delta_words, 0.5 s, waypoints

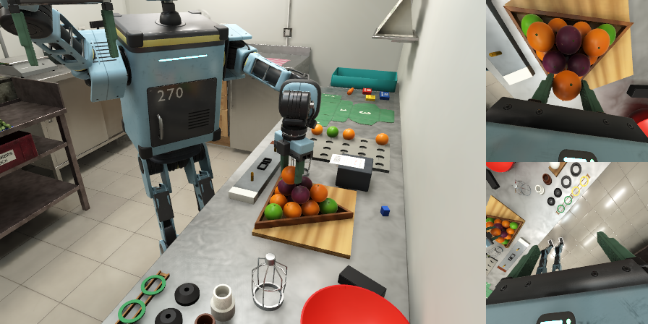R -274 91 544, 5 100 -7, -83 0 -56, 110. L 139 465 793, 2 100 0, 54 -1 -84, 50. Base. Camera 608, 0 47 88, 100 0 0

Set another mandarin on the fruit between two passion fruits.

R right 0 L left 22 down 9 near 21 tipleft 1 close 7 B500500500
